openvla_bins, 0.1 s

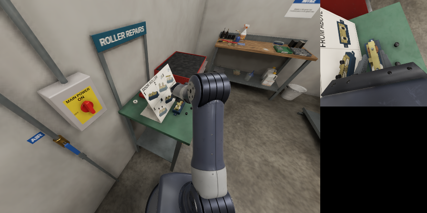R 166 -56 855, 28 21 94, 89 32 -33, 38. Base. Camera 669, 0 -70 -72

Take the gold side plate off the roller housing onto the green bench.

128 128 128 128 128 128 88 128 128 128
